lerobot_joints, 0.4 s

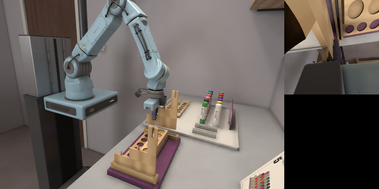R joints 2 40 -6 111 0 34 -24, 543 -57 87, 2 0 -100, 1 -100 0, 5. Torso joints 590. Base. Camera 773 -691 382, -40 87 -28, 90 43 4
{"j1.pos": 2.1, "j2.pos": 39.6, "j3.pos": -6.4, "j4.pos": 110.6, "j5.pos": 0.1, "j6.pos": 33.6, "j7.pos": -24.0, "grip.pos": 7, "t1.pos": 590.4, "forward.pos": 0.0, "left.pos": 0.0, "turn_left.pos": 0.0}

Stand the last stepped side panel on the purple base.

{"j1.pos": 5.0, "j2.pos": 38.0, "j3.pos": -6.0, "j4.pos": 114.2, "j5.pos": 0.4, "j6.pos": 31.4, "j7.pos": -26.0, "grip.pos": 0, "t1.pos": 590.4, "forward.pos": 0.0, "left.pos": -0.1, "turn_left.pos": 0.0}
